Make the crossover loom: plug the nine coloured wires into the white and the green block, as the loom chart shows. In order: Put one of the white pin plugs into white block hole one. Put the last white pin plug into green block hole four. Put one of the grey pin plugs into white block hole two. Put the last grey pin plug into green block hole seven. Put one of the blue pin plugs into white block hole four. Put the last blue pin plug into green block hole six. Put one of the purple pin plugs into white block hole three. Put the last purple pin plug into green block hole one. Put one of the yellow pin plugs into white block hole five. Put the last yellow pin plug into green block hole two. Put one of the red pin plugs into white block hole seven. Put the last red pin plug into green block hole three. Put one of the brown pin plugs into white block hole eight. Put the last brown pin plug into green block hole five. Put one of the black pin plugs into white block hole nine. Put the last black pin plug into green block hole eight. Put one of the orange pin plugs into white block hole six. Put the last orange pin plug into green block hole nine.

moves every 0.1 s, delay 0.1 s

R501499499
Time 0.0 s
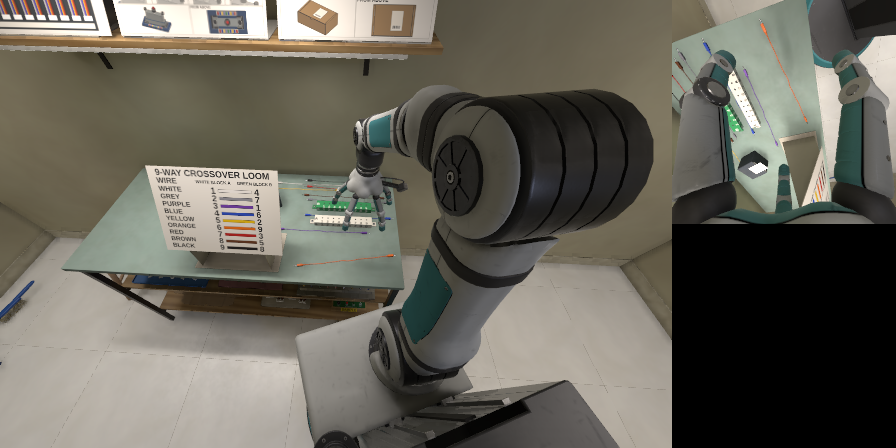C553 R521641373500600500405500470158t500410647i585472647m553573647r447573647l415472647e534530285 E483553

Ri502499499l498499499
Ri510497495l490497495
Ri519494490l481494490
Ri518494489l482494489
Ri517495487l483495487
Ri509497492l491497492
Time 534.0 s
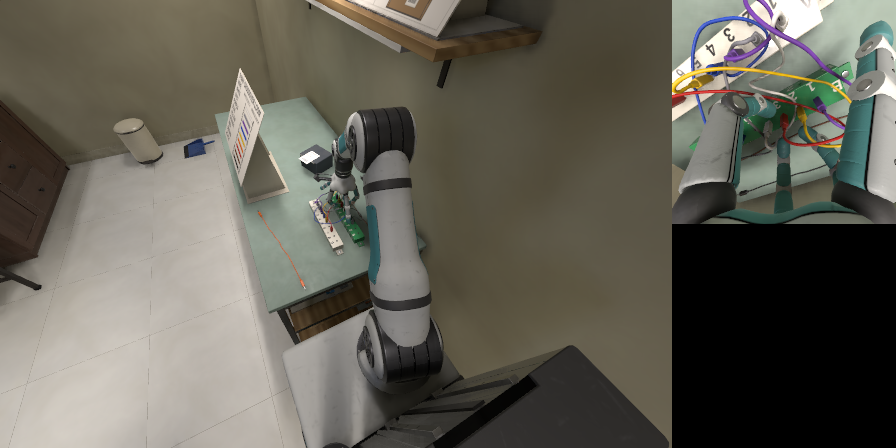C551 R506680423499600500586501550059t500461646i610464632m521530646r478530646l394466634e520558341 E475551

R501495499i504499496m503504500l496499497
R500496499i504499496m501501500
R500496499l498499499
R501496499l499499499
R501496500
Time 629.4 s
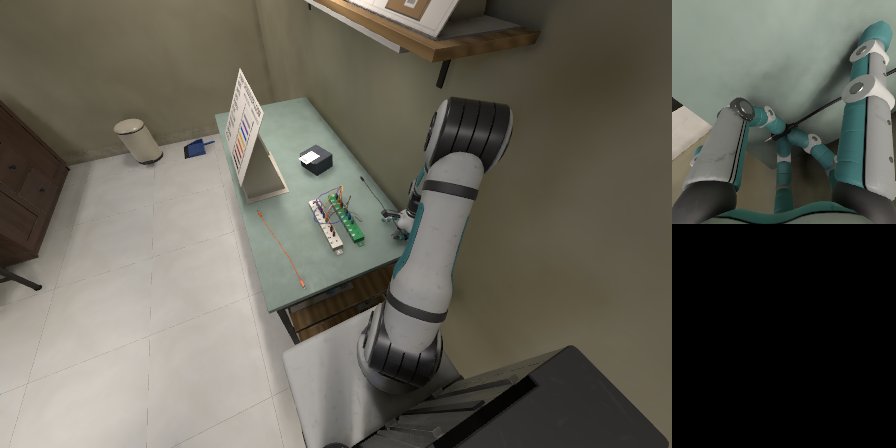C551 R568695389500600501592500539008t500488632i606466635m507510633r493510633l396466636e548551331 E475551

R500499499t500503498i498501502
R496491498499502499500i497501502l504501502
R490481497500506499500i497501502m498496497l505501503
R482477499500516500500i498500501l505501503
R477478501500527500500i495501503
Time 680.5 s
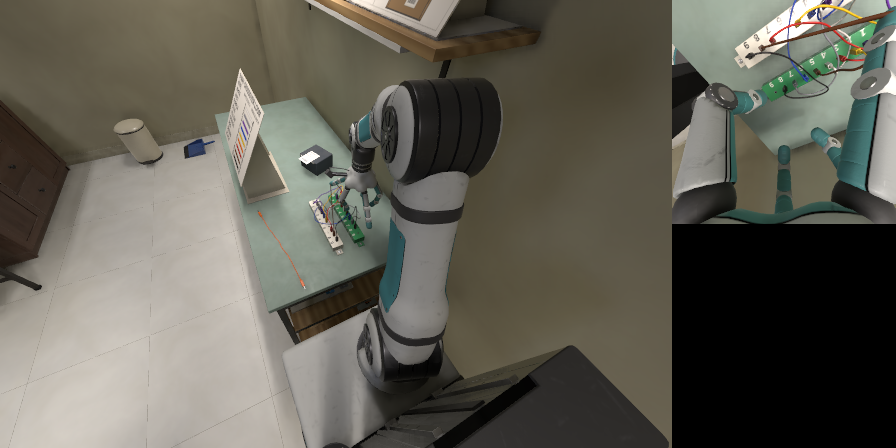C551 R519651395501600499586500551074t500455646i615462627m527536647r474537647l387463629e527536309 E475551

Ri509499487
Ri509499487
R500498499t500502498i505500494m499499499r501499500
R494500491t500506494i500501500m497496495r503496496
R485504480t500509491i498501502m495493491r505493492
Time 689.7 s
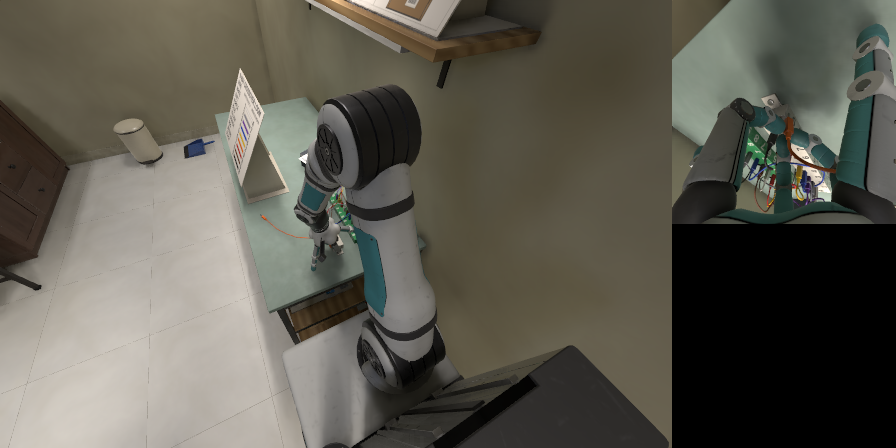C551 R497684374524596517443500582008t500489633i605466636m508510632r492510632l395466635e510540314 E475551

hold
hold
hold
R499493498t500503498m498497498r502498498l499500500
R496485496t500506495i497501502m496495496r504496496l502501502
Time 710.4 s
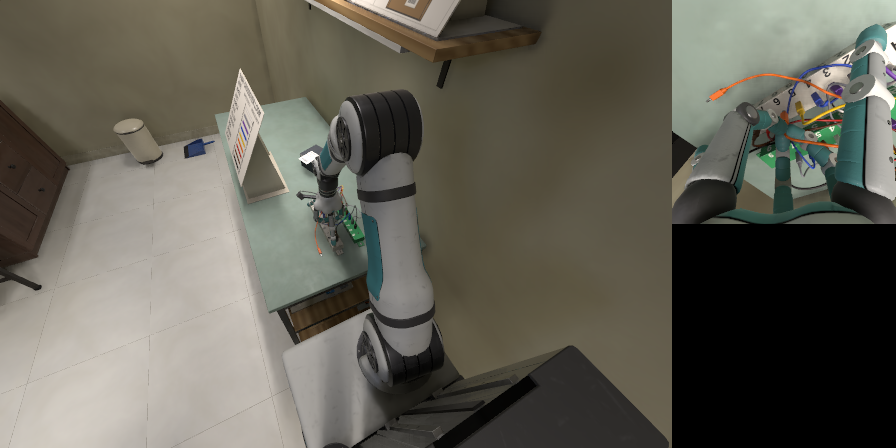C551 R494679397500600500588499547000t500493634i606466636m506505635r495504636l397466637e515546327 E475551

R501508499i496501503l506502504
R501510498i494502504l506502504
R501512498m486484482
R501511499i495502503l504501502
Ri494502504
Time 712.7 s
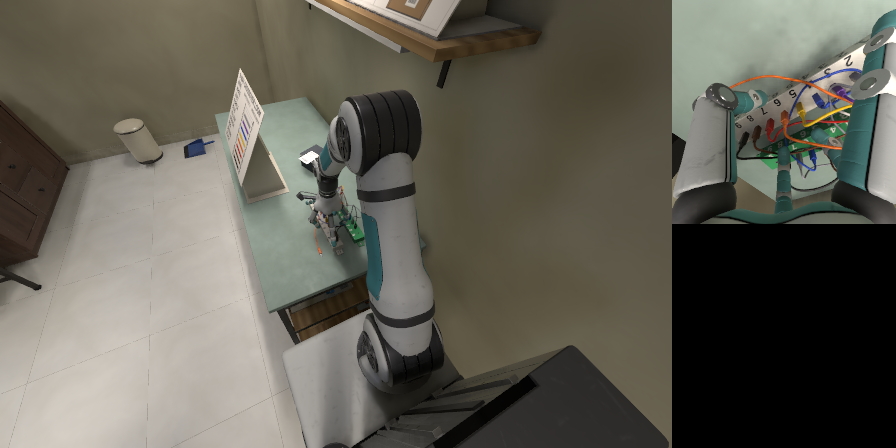C551 R494679397500600500588499547076t500455646i613464629m527537646r471539647l388464630e515546326 E475551

R501496499l499499498
R501496499r501500500l498499498
R501496500r501499500
R501496500r501498500
R501497500r501498500l498500498
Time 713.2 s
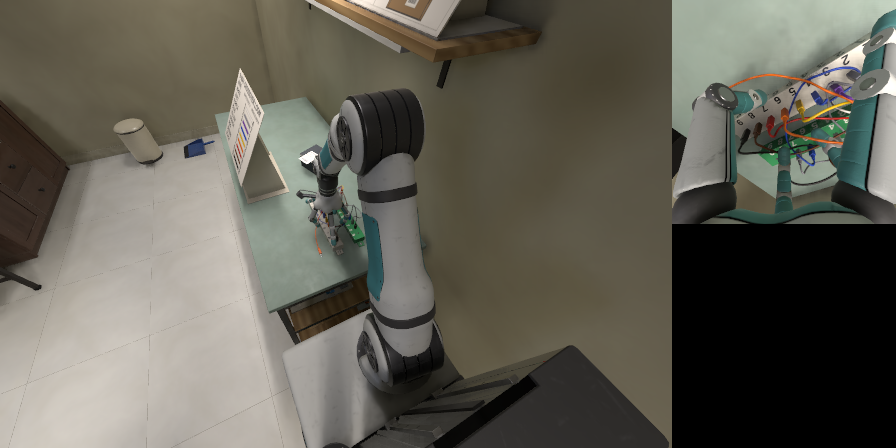C551 R494677397500600500588499547076t500455647i613464629m527537646r472539647l388463630e515545325 E475551

R501497499r501498500
hold
Rl498499498
Rl497499497
hold
Rl499500499
hold
R501497500l498499498
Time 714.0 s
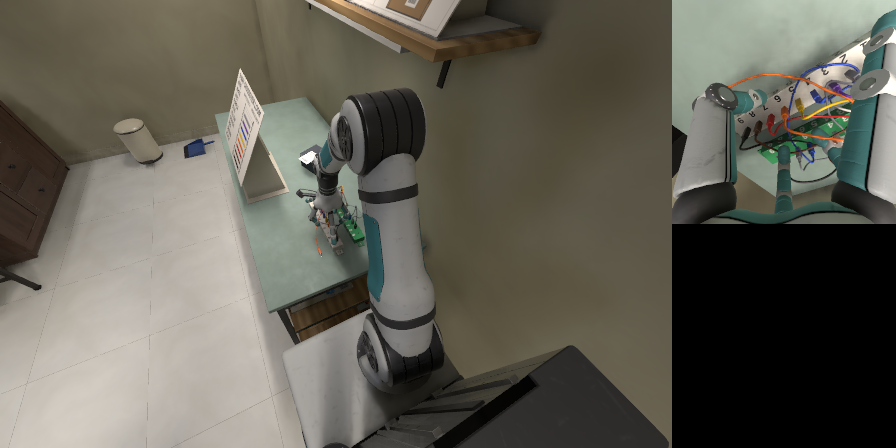C551 R494676397500600500588499547074t500455647i613464629m527537646r474537647l389464631e516545325 E475551

R501493500
R501490499l498499498
R501489499
R501489499
R500489500
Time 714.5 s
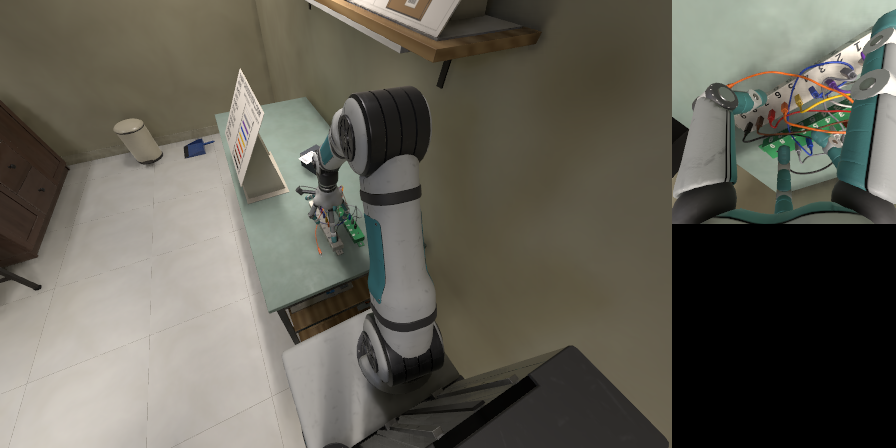C551 R494671397500600500588499547074t500455647i613464629m527537646r473536647l387463629e516543322 E475551

R500489500
R501489499
R501489499
R501489500
R501486500
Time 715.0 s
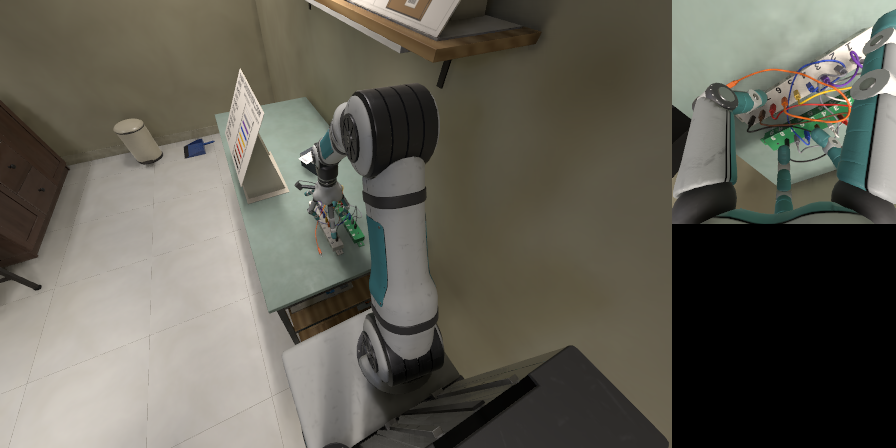C551 R494666397500600500588499547074t500455647i613464629m527537646r473536647l387463629e517541319 E475551

R501480499
R499479494t500503497m498498498r502497497
R496483484500502500500t500507493m496495494r504495493
R493490475500504499500t500510490m495493491r505493490
R490497468500505498500t500510490m494492489r506492490
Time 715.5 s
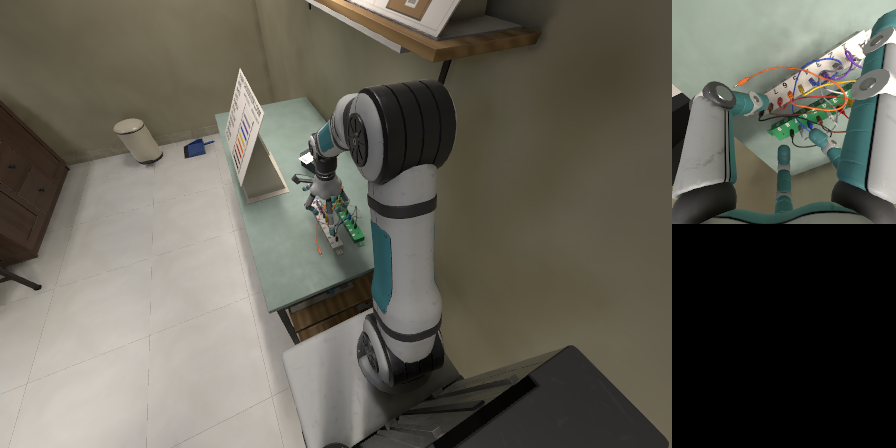C551 R492657391501600501590499544060t500463640i613464629m522531640r478531640l387463629e518537311 E475551

R489501464501505498500t500510493m494492492r506492493
R489502463501505499500t500508496m494492495r506491496
R490505464500505499500t500505499m494491499r506492499
R491509465500505499500m497495500r503495500
R492516472500504499500t500502500m497496500r503497500
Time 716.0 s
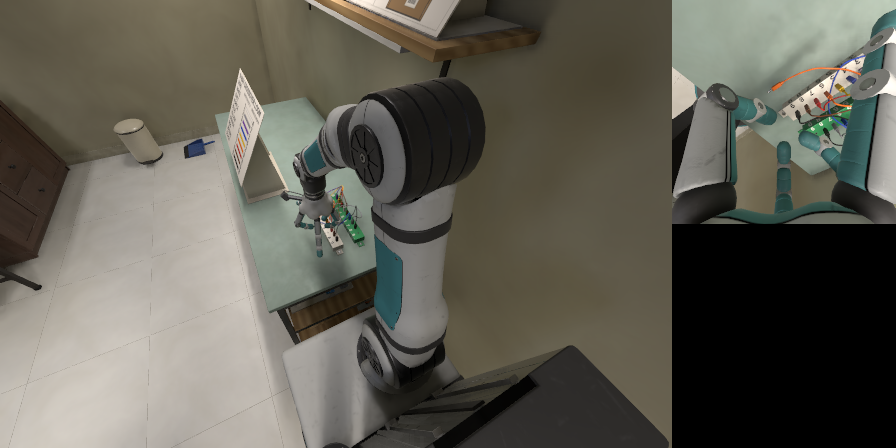C551 R486660371504600502593495535033t500474633i613464629m514519633r486519633l387463629e519533300 E475551

R495524482t500503500
R499530491499501500500t500504500
R500532497t500503499m500499499r501499499l501500500
R501530499t500504498i498500501m498497498r502497498l502501502
R502524499t500501500i500499500m500499500r500499500l500500499
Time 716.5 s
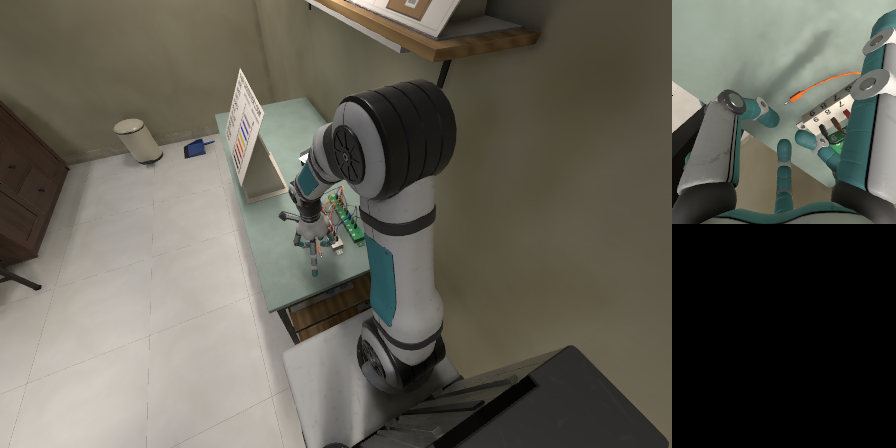C551 R484676366505600501594495533025t500479632i612464630m512517632r488517632l388463630e513536307 E475551

R502515500501500500500i501500499m500500501l499500499
R501506499r499501501
hold
Rm500501500
hold
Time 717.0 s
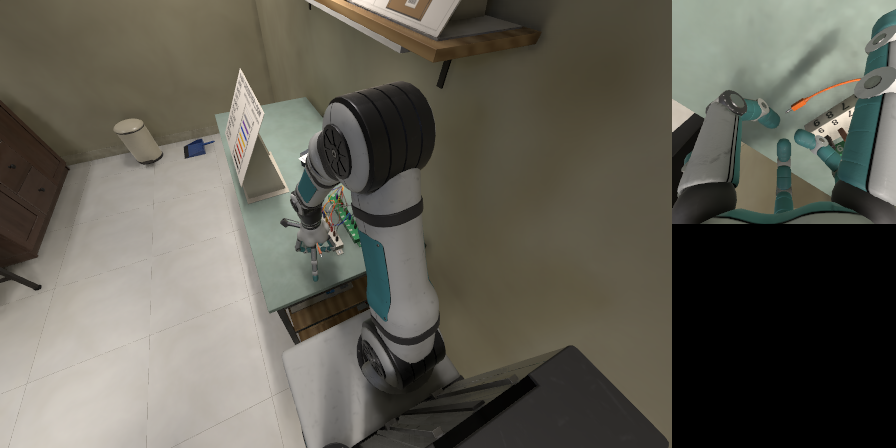C551 R484680366505600502594494533026t500479632i613464629m512517633r488517633l387463629e512538310 E475551

hold
R503509506501498498500t500503500m498497500r502498500
R505518512502495496500t500502499i499500501m499498499r501498499l501500502
R504520513502494495500t500501500i500499500m500499500r501499500l500500501
R503518510502495496500m500499500r500499500
R503515505t500502499i498501502m498498499r501498499l502501502
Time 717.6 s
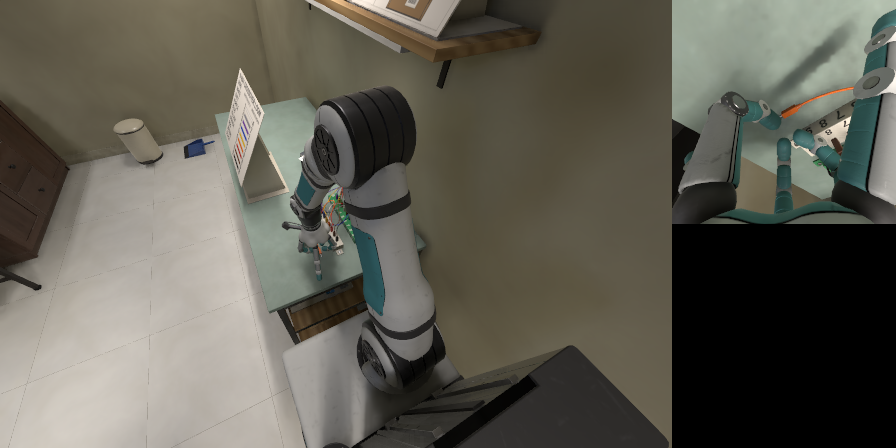C551 R485687371511599504591488539022t500481632i613463629m511515632r489515632l387463629e507543318 E475551

R502512501t500500501i500501500m499500500r500499500l500500499
R500510499t500502499i499501501m499499499r501498499l502500501
R498508499500500501500t500500501i501499499m500500501r500500501l499499499
R496505497498500504500
R493501496497500506500
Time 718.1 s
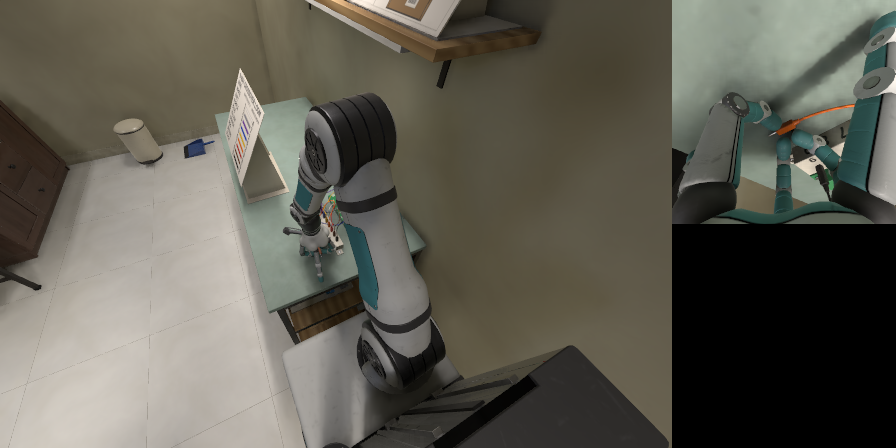C551 R485694371511599505591488540019t500482632i613463629m510514632r489514632l388463629e505546321 E475551

R492499495498500506500
R492499496498500506500
R495499498498500505500
R498500501499500503500
R500500501499500502500
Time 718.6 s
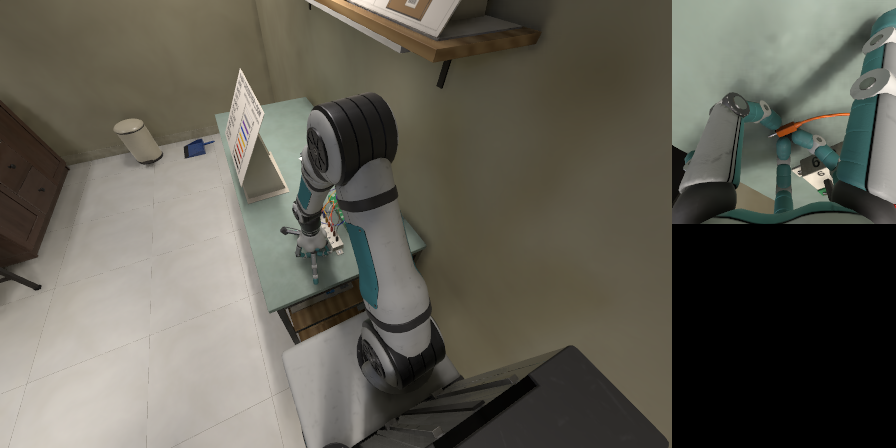C551 R480694370501600501591499541020t500482633i613463629m510514633r489514633l387463629e506545322 E475551

hold
hold
hold
R501499502500507500500
R501499504500514500500
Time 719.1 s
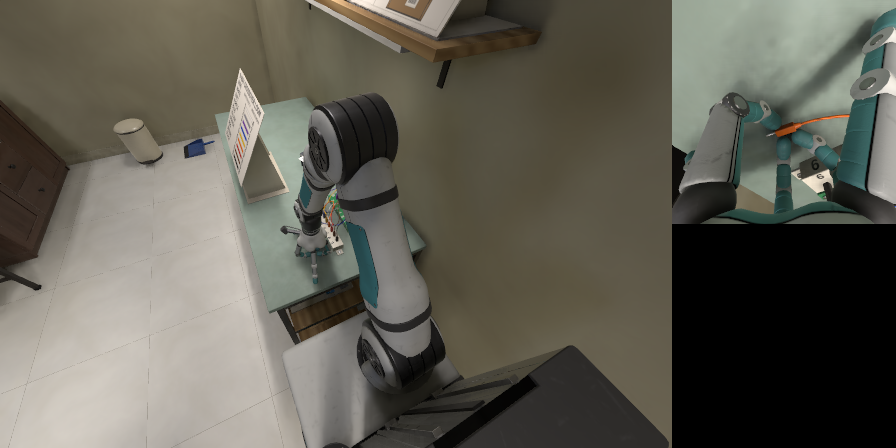C551 R480694370500600500592500539020t500482633i613463629m510514633r489514633l387463629e506546322 E475551

R501501503500512500500
R501502502500507500500
R501502501
R501501500500501500500
Rt500501500
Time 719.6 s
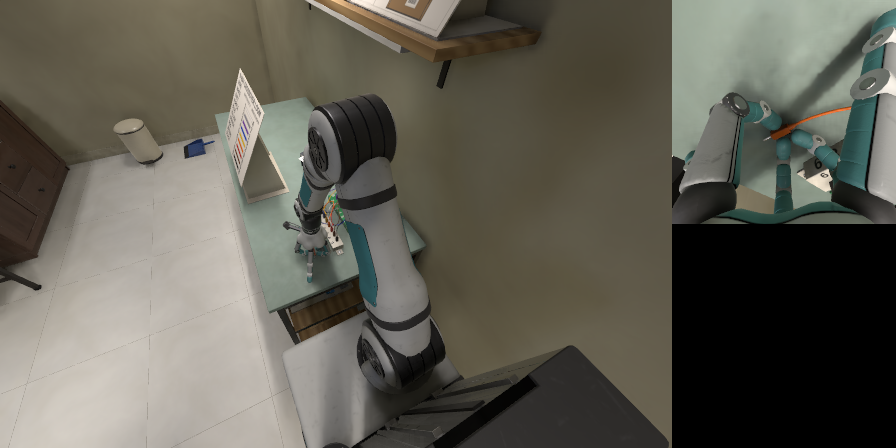C551 R480695372500600500597500524019t500482633i613463629m510514633r489514633l387463629e506546323 E475551

Rt500502500m499499500r502499500
Rt500505500m497496500r504496500
Rt500505500
Rt500505500m498496500r503496500
Rt500505500m498496500r503496500
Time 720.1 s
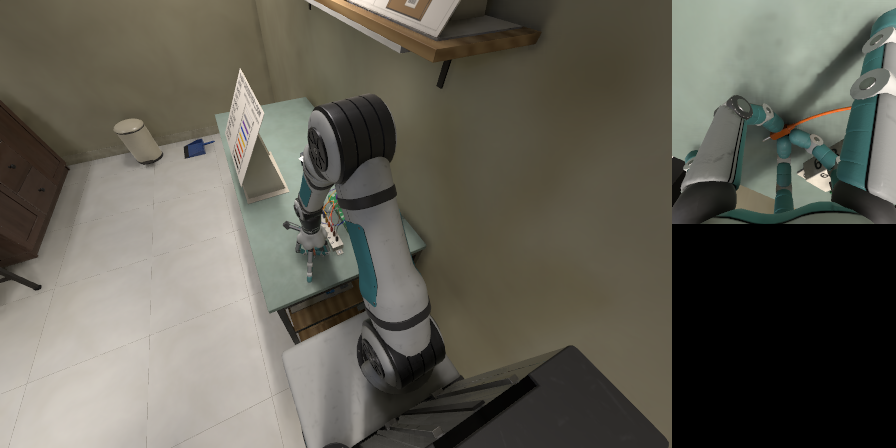C551 R480695372500600500597500524010t500487632i613463629m507511632r492511632l387463629e506547323 E475551

Rt500499500m501500500r501498500
Rt500501498i499501501m499499498r501499498l501501501
Rt500502497i496502503m498498497r501498497l504502504
Rt500503498i495502505m498498498r501499498l506502505
Ri494502505m499498499l506502505
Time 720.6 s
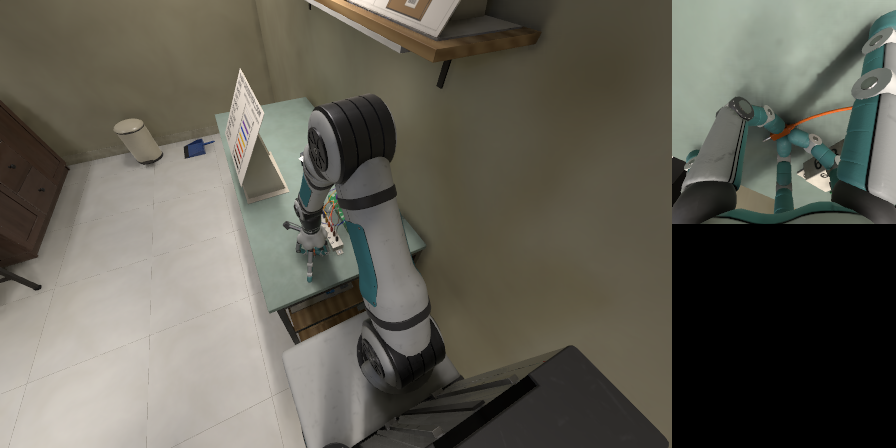C551 R480695372500600500597500524008t500488632i610464632m507510632r493510632l390464631e506547323 E475551

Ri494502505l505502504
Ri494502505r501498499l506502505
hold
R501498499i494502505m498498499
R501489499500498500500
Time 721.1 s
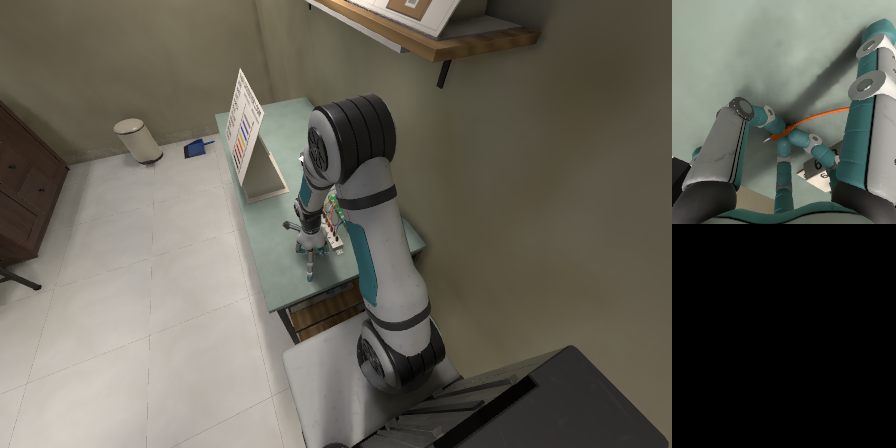C551 R480694372500600500597500524008t500488632i607466635m507510632r493510632l394466635e506546323 E475551

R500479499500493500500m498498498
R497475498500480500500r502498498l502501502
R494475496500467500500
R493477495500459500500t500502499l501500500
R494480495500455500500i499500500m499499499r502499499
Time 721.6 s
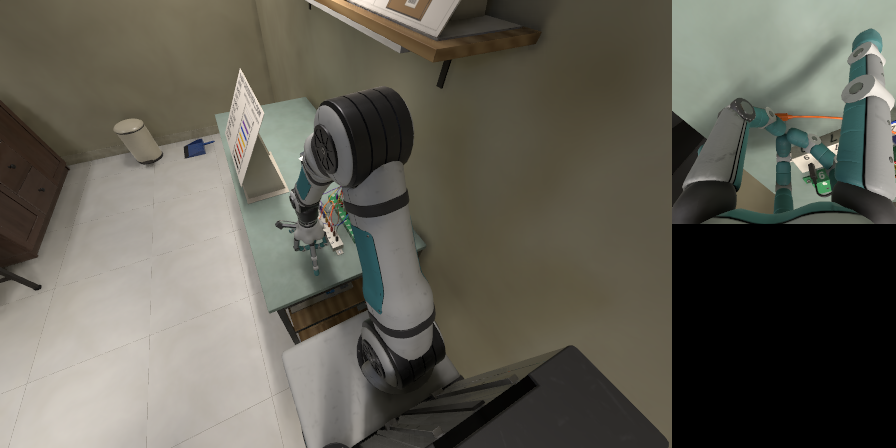C551 R478682370500600500576500565005t500490631i602467638m507509631r493508631l399468639e509541315 E475551

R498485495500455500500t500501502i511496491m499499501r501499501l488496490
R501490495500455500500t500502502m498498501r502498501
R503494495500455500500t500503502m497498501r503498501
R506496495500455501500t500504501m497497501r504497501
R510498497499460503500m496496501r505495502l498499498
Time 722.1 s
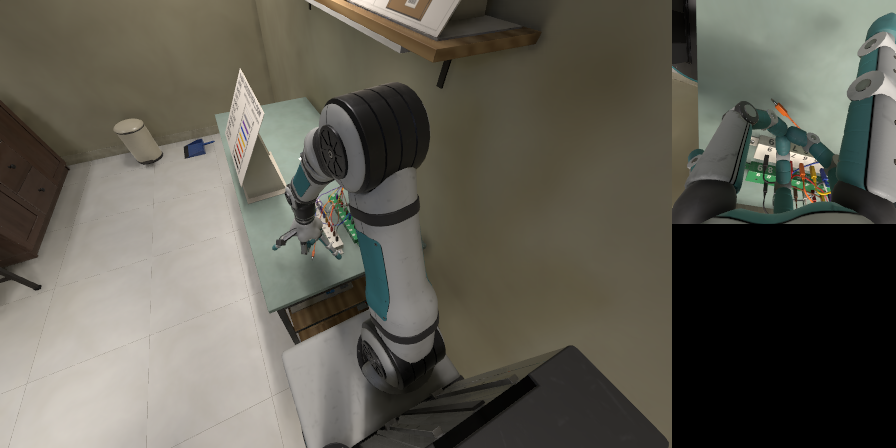C551 R478677368500600500498500600001t500494633i611464631m507507634r494507634l388464630e511538310 E475551

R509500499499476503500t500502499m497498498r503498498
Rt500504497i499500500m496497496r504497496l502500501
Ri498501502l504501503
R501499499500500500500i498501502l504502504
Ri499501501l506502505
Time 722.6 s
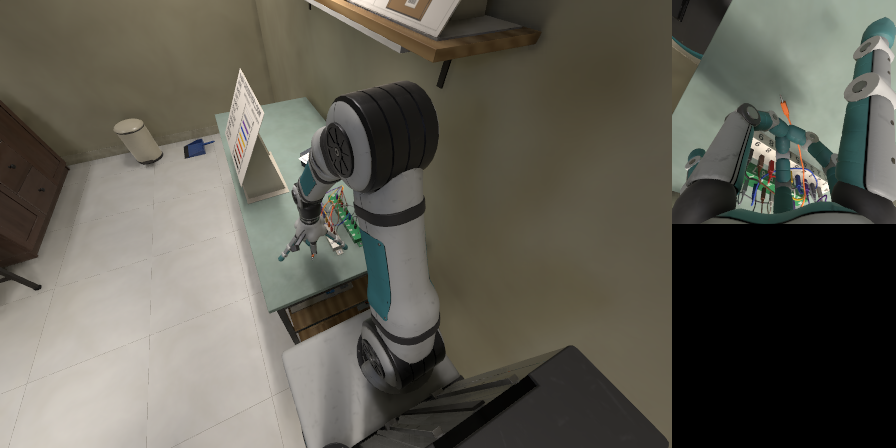C551 R480678367497600499477501597000t500495633i608465634m506506634r494506635l391464632e513538310 E475551

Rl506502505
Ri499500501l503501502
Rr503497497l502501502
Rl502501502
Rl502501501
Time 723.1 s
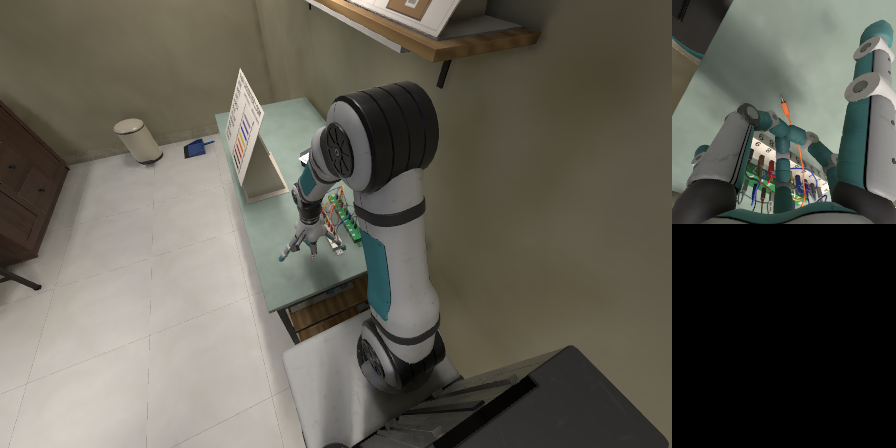C551 R480678367497600499477501597000t500495633i607465635m506506634r494505635l396466637e513538310 E475551

Rm497497497l498499498
R501499499500503500500t500502498m497498497r503498497
R501499498500513500500t500497499i502500498m500502498r500502498l494498496
R500498497500525499500t500488500i504499496m505508499r495508499l494498495
R500498496501535499500t500485501m507511500r493512500l494498495
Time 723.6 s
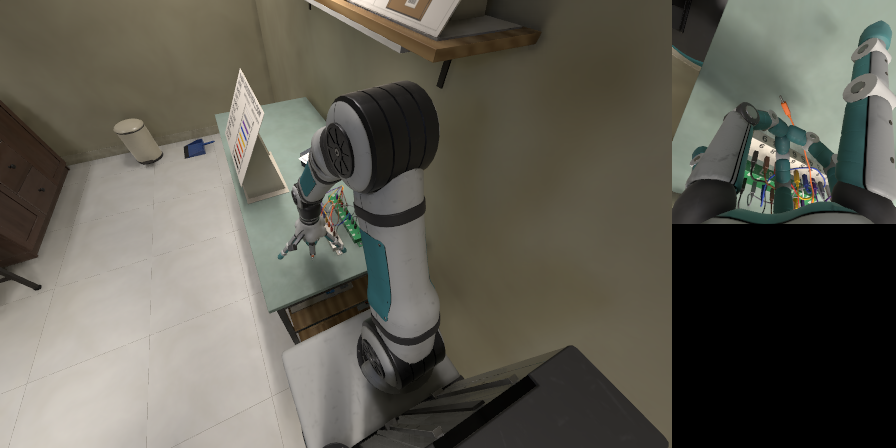C551 R479677367498600499498501600005t500490633i606466635m508508633r493508633l391465633e513537309 E475551

R500498496501542499500t500488500i504499497m505509500r494509500
R501498496500544499500
R502500495500545498500r499502499
R503503495501545498500t500500499i504498497
R503506496501544498500t500501500i504498496
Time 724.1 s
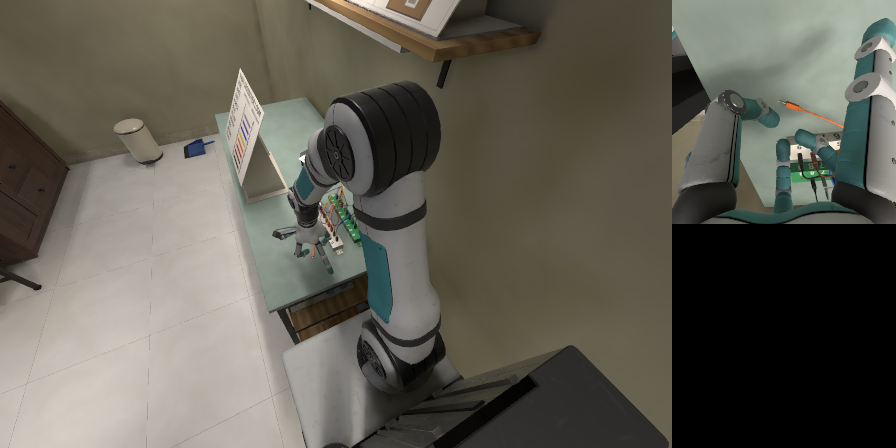C551 R480678365501600501573498569026t500478633i609465633m513517633r487517632l387463629e512537308 E475551

R504507496501543498500
R504506497501539498500
R503504497501529499500
R502502498501518499500
R502501499500509500500
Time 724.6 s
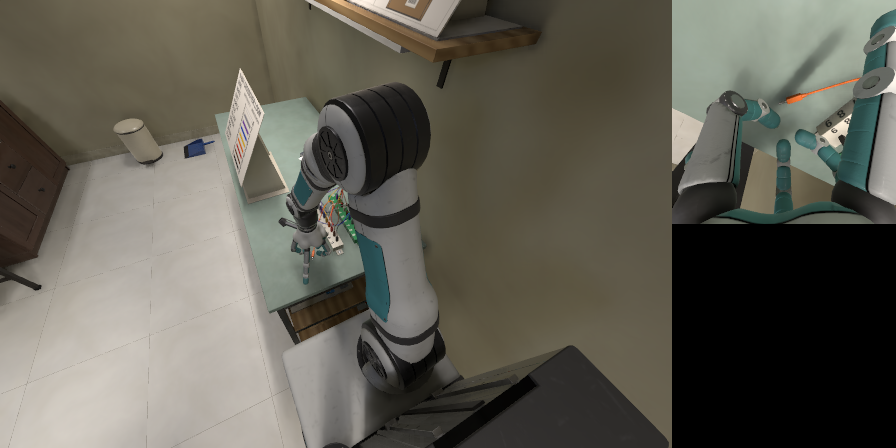C551 R481681363505600501599495513026t500479633i612463630m513517633r487517632l387463629e510538310 E475551

R501500500500502500500r501500500
hold
R501499499
hold
hold
R501505505500504502500t500502500m498498500r501498500
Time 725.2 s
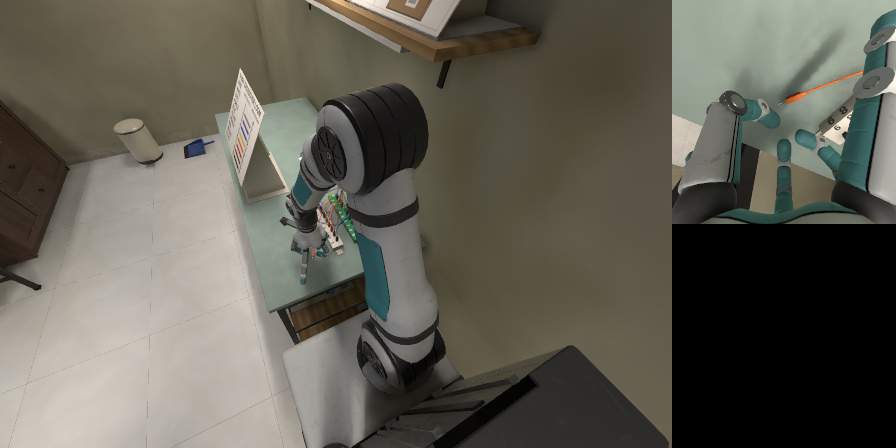C551 R481681363505600501599495511026t500479633i612463630m513517633r488517632l387463629e510538310 E475551

R500512510500509503500t500502499m499499499r501499500
R499517513500511503500t500503498i496501504m498498498r501498499l503501503
R498520513500511503500t500501500i501500499m499500500r499500500l500500499
R499519509500507503500t500501499i499501501m499499499r501499499l501500501
R501516503t500501499i497501502r501499499l503501502
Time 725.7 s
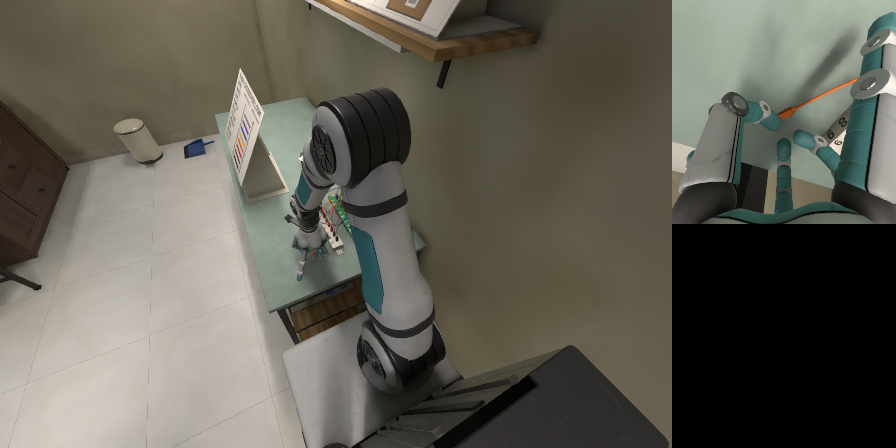C551 R480690369501600499600499494022t500482632i611464631m511516632r488516632l389464631e507544320 E475551

R501512500t500500501i501500499m501500500r500500501l498499498
R501508499501500500500t500501500i499500500m500499500r501499500l498500498
R501504499i496501504l504501503
Rt500499501i503499498m500500502r500500501l498499498
Rm500500501
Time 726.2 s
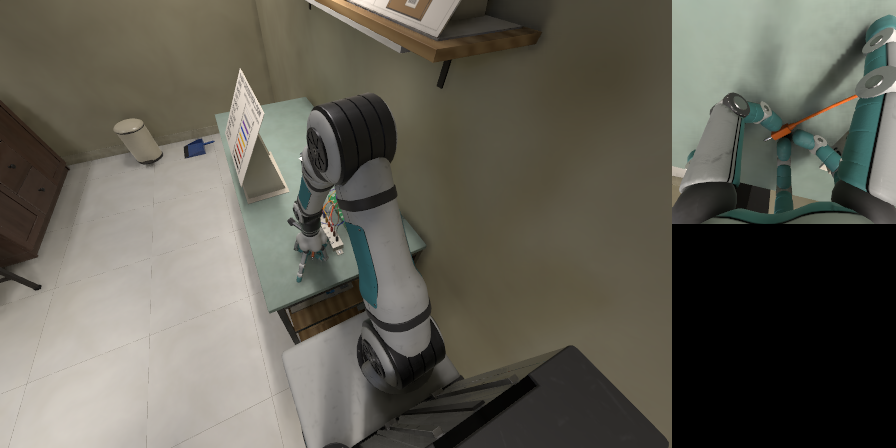C551 R480695370500600500600500493019t500483631i609465633m511515631r490515632l391464632e506546322 E475551

Rt500500501r500499501
Rt500504500m498497500r502497500
Rt500505500m497496500r503496500
Rt500505500r503496500
Rt500505500m497496500r503496500
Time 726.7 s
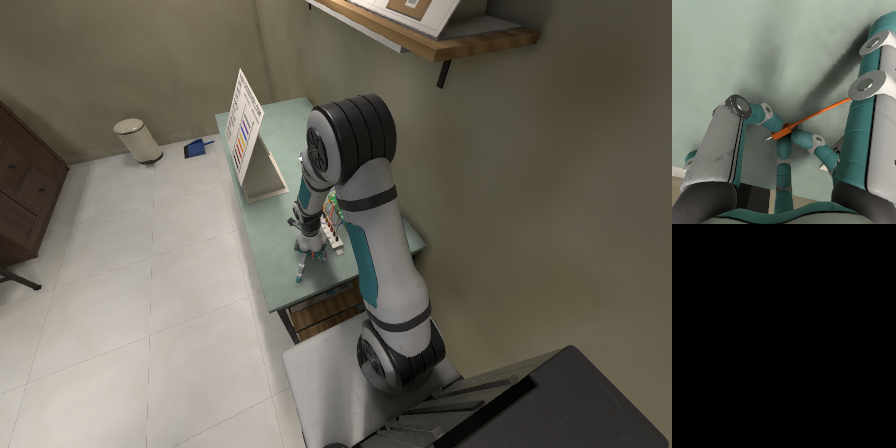C551 R480695370500600500600500494012t500486632i612464630m509512632r492512632l387463629e506546322 E475551

Rt500505500m497496500r503496500
Rt500500499m500500499r500500499
Rt500502497i499500501m499498497r501498497l503501503
Ri497501503l506502505
Rt500503499i495502504m499498499r501498499l506502505
